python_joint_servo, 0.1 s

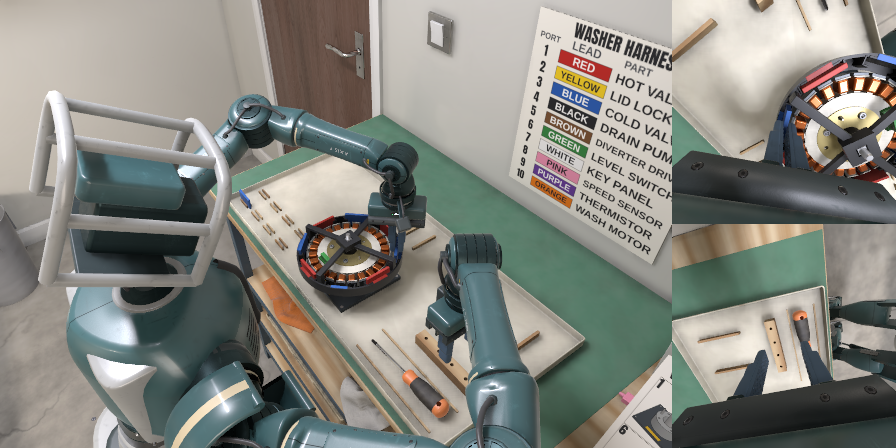R joints 128 53 -116 112 -67 86 -37, 407 -233 156, 0 1 -100, -100 -1 0, 46. L joints 109 16 -108 81 -69 82 -74, 501 46 110, -1 0 -100, -71 70 0, 5. Torso joints 335. Base. Camera 19 -561 878, 36 65 -67, 83 -55 -7
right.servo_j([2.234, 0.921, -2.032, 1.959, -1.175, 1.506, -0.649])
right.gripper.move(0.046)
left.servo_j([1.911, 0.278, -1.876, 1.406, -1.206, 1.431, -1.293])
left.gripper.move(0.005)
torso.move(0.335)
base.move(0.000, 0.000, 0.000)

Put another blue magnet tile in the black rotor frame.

left.servo_j([1.903, 0.279, -1.880, 1.411, -1.213, 1.422, -1.290])
left.gripper.move(0.000)
